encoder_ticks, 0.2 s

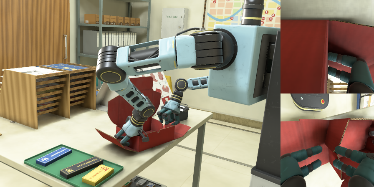R joints 43 44 -66 90 79 -62 -53, 464 -126 39, 1 45 -89, 3 89 45, 24, tips 19 -18 109, 19 23 107, -19 21 109, -19 -21 109. L joints 79 33 -125 103 32 -53 10, 481 131 16, 49 -2 -87, 5 100 0, 0, tips 19 6 108, 19 -7 108, -19 -6 107, -19 6 107. Torso joints 773. Base. Camera -336 911 516, 67 -70 -23, -72 -70 5
2535,2543,1294,3068,2946,1347,1442,24,19,-18,109,19,23,107,-19,21,109,-19,-21,109,2947,2420,626,3215,2407,1446,2162,0,19,6,108,19,-7,108,-19,-6,107,-19,6,107,773,0,0,2048

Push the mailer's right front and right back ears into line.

2555,2521,1257,3071,2866,1315,1504,23,19,-13,109,19,27,111,-19,16,109,-19,-16,109,2948,2420,626,3214,2408,1447,2161,0,19,-4,99,19,9,91,-19,9,93,-19,-9,94,772,0,0,2048
